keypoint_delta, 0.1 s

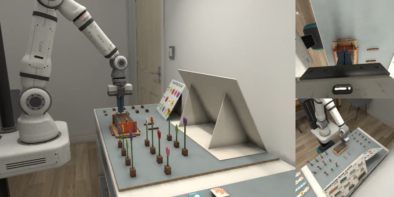R -134 270 1013, 0 100 0, 95 0 30, 1. Camera 359, 0 21 98, 100 1 0

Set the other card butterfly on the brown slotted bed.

R500504500504500501496500499
